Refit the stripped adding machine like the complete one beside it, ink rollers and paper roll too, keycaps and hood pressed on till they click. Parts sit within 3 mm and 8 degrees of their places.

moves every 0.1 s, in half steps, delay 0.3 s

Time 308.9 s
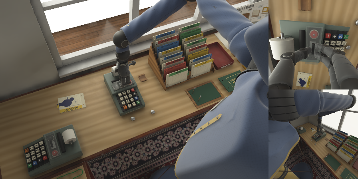C557 R496804466499600501542501409010t500483677i515516678m485515678e582668506

hold
hold
R500498497
R500492497
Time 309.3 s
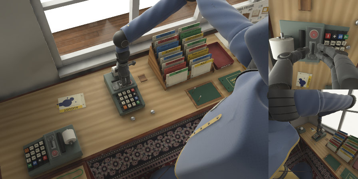C557 R496805466499600501542501409023t500476677i515522678m485522679e582668506

R501484498498500499500
R501478498
R500476497
R500476497
R500482497
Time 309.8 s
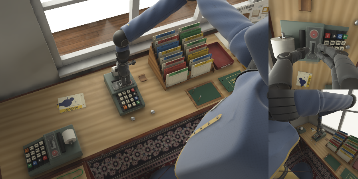C557 R496802466499600500542501409023t500476677i515522678m485522679e582667506

R500488497
R500494497
hold
R502500497
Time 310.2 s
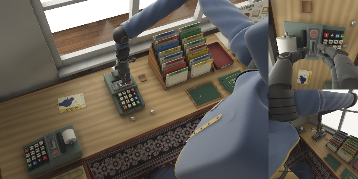C557 R496797466499600500542500409023t500476677i515522678m485522679e583665507

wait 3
R502500491t500492500i500508500m500507500
R506498482t500484500i500516500m500516500
R515496464t500481500i500520500m500520500
R524494446
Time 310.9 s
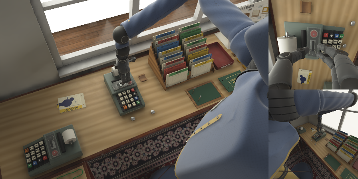C557 R496797466500600500542500409024t500476677i515522678m485523679e583664507

R534492423e494496498
R542488403e488496496
R547488390t500499500e482500494
R552490384e473504489
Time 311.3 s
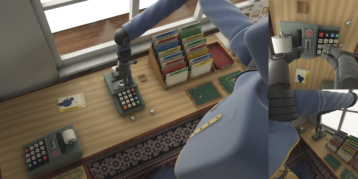C557 R500796457499600500542501409062t500457677i515542678m485542679e582665507

R553490382
R552488384
R550488390
R547490397e452506478
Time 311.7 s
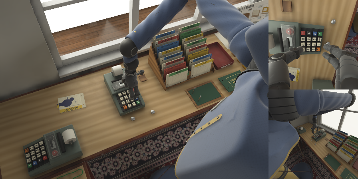C557 R511793431499600501542501409065t500456677i515543678m485543679e576666504

R539492414e454504477
R530494432e458484483
R519496456e465466486
R511498476e477464490
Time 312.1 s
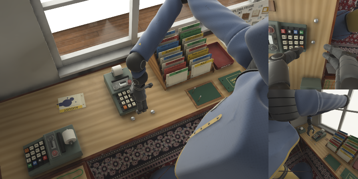C557 R520791412499600501542501409065t500456677i515543678m485543679e565668499

R506500489
R501500496498500499500
hold
hold
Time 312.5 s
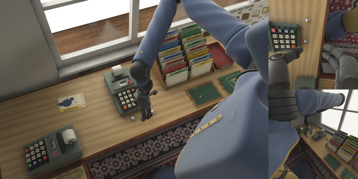C557 R524790404499600501542501409065t500456677i515543678m485543679e558663495

hold
hold
hold
hold
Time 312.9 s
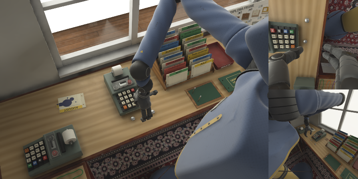C557 R523790404500600500542500409065t500456677i515543678m485543679e558663495

hold
hold
hold
hold
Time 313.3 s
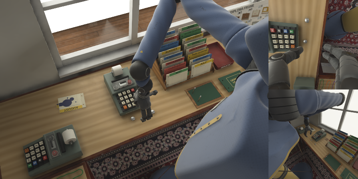C557 R523790404500600500542500409065t500456677i515543678m485543679e558664495

hold
hold
hold
hold
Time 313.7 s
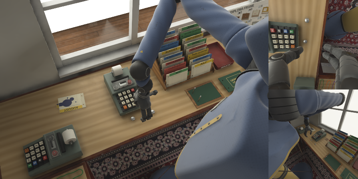C557 R523790404500600500542500409065t500456677i515543678m485543679e558664495

done
